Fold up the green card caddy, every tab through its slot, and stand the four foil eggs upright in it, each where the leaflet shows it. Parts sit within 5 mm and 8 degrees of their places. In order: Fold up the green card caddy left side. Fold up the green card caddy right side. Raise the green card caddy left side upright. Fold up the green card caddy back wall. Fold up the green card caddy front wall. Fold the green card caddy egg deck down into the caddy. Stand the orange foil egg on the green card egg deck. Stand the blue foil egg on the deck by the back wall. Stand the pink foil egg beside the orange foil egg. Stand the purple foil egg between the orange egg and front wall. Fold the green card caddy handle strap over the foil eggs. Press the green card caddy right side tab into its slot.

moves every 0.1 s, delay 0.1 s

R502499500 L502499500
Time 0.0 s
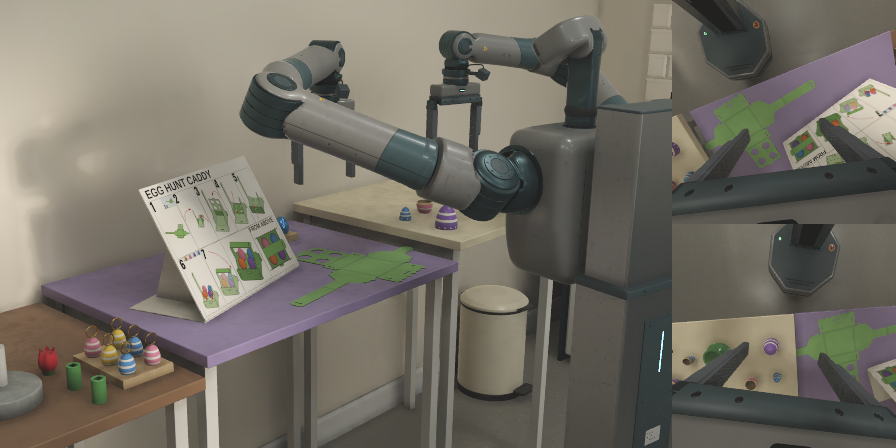C515 R576601794500600500418500443128e655546822 L497603728500600500418500443128e475551647

R502498500 L501498499
R501495500e499497500 L501494499e500495502
R501489499e499491500 L501489499e500490502
R501483499e499485501 L502483500e500483502
R502477499e499479501 L502477500e499478503
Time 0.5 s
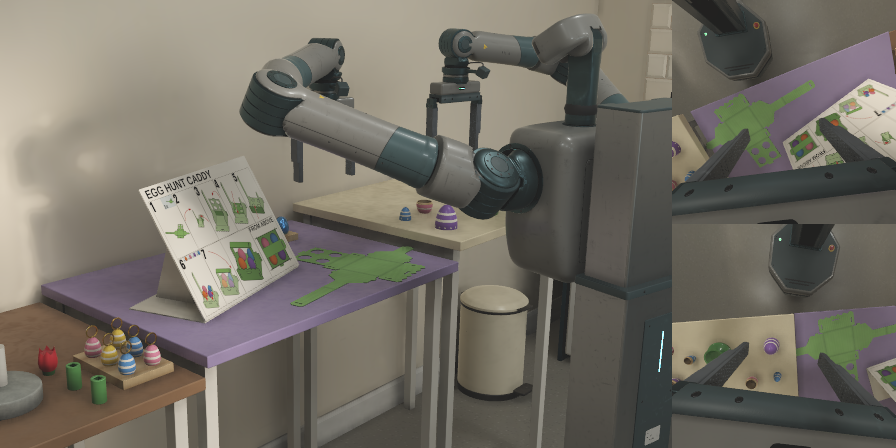C515 R576599794500600500418500443128e655545822 L496601727500600500418500443128e475550647

R502472500e499474501 L502471500e500473503
R502467500e499471500 L502466500e500470503
R501465500e499470499 L502464499e501469503
R501466499e499471499 L502466499e500470502
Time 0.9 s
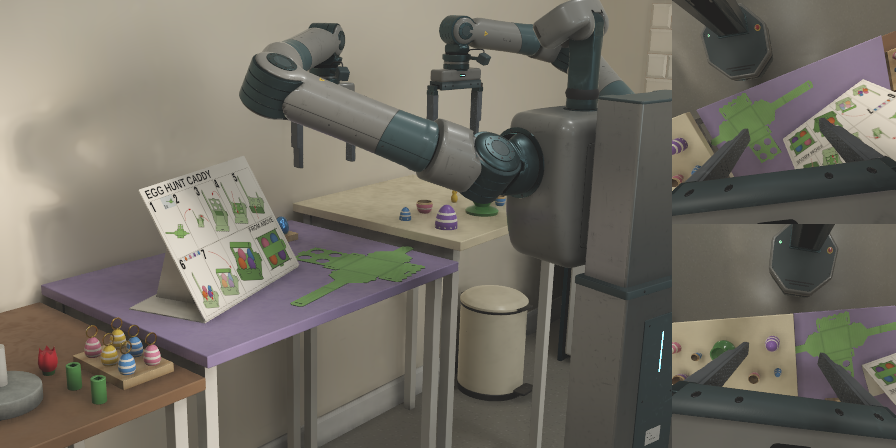C515 R576590795500600500418500443128e656538822 L497593728500600500418500443128e475542647

R501468499e499472500 L501468499e500471502
R502470499e499472500 L501470500e500471503
R502471500e499473501 L501471500e500472503
R502471500e499473501 L502471500e500472503
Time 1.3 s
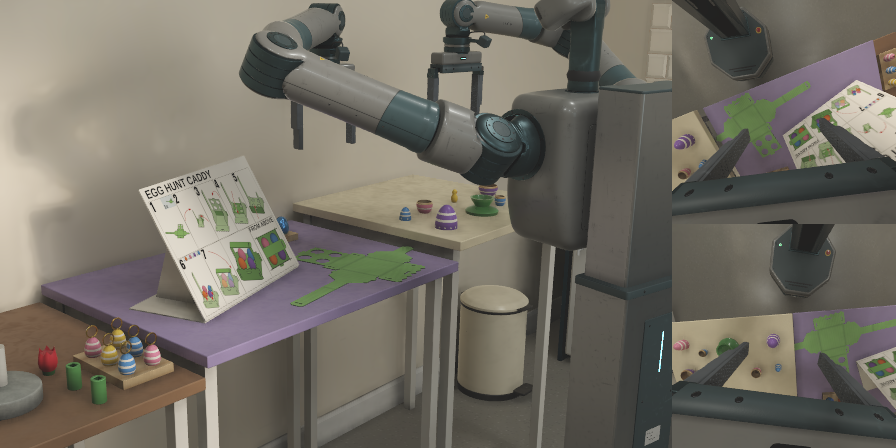C515 R576580794500600500418500443128e655528822 L497583727500600500418500443128e475533647

R502470500e499473501 L502470500e500471503
R501470500e499473501 L502470500e500471502
R501471499e499473501 L502471500e500472502
R501471499e499473500 L501470500e500472502
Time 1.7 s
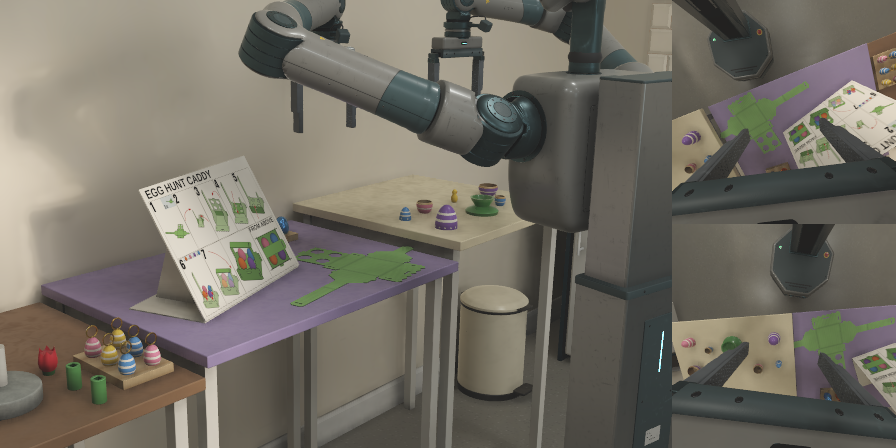C515 R576571795500600500418500443128e655519822 L497574728500600500418500443128e475524647

R502473499e499474501 L501473499e499473502
R502470500e499473500 L501470499e500471502
R502471500e499473501 L502471499e500472502
R502472500e499473501 L502471500e500472503
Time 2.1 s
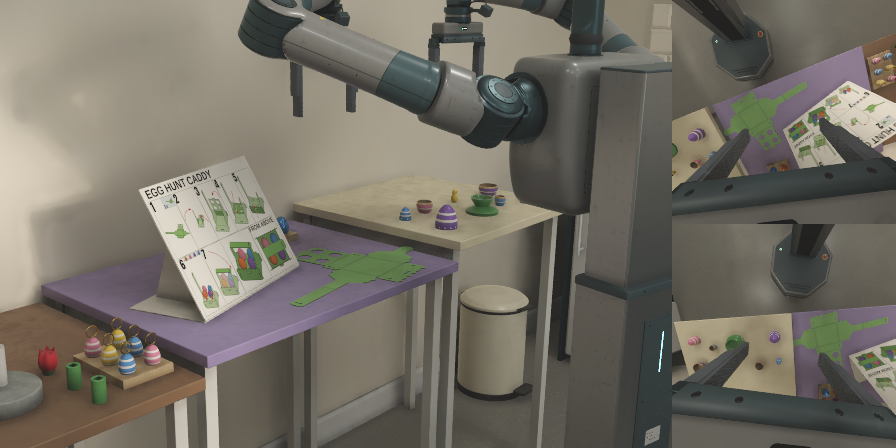C515 R576563794500600500418500443128e655510822 L496565727500600500418500443128e475515647

R502472499e499473501 L502471500e499472503
R502470499e499472501 L502470500e499471503
R501469500e499471501 L502468500e500470502
R501469500e499471500 L502468499e500470502
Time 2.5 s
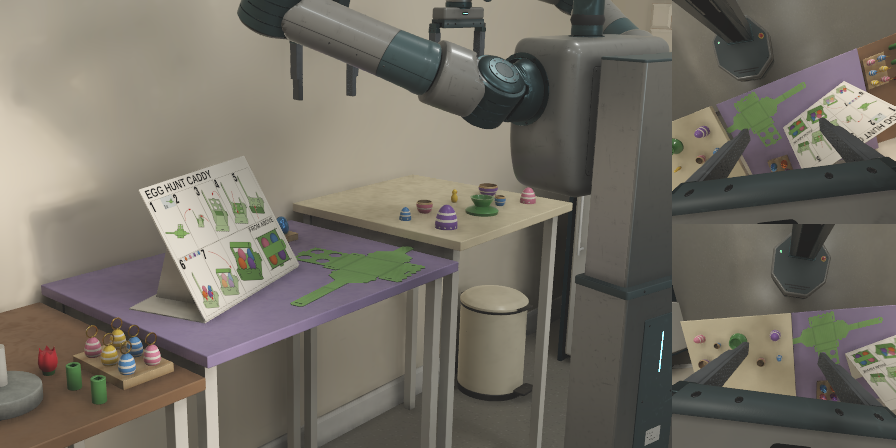C515 R576554794500600500418500443128e655502822 L497556728500600500418500443128e475506647

R502470500e499472500 L502470499e500471502
R502471499e499473501 L502471499e500472502
R502471499e499473501 L502471500e500471503
R502472499e499474501 L501471500e499471503
